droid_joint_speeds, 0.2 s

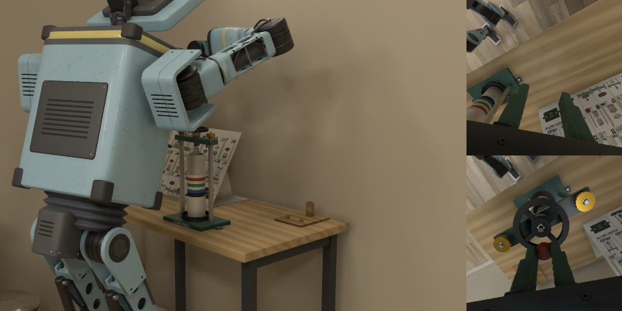R joints 134 23 -102 112 112 -81 114, 386 -54 358, 1 0 -100, 49 87 0, 19. L joints 109 50 -84 124 -85 96 -161, 389 204 309, 0 0 -100, 82 57 1, 42. Torso joints 472. Base. Camera -1302 -1256 570, 83 53 -16, 54 -84 0

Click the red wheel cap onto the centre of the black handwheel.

[0.01, -0.03, 0.00, 0.00, 0.01, -0.01, 0.05, 1.00, 0.00, 0.01, 0.00, 0.00, 0.00, 0.00, 0.00, 0.62, 0.000, 0.000, 0.000, 0.00]
